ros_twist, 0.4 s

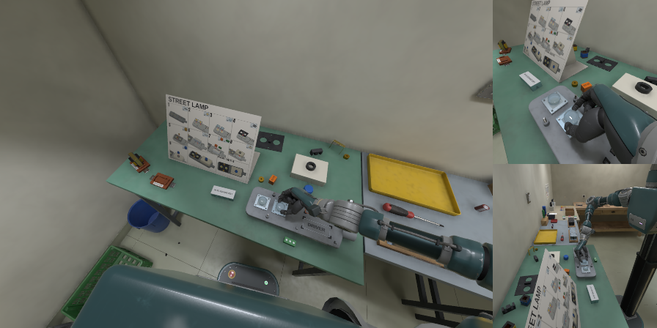R 372 -74 910, -19 54 -82, 94 35 1, 16, tips 17 25 124, 16 67 125, 7 45 62, -10 43 56, -22 41 51. Base. Camera 123 10 1511, 56 12 -82, 20 -98 0

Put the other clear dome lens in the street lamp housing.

twist: {linear: {x: 0.000, y: 0.001, z: -0.008}, angular: {x: 0.00, y: 0.00, z: 0.00}}
gripper: {position: 0.001}
thumb: {thumb_x: -0.004, thumb_y: 0.000, thumb_z: 0.000}
index: {index_x: 0.000, index_y: 0.000, index_z: 0.000}
middle: {middle_x: 0.000, middle_y: 0.000, middle_z: 0.000}
ring: {ring_x: 0.000, ring_y: 0.000, ring_z: 0.000}
little: {little_x: 0.000, little_y: 0.000, little_z: 0.000}
cmd_vel: {linear: {x: 0.000, y: 0.000}, angular: {z: 0.000}}
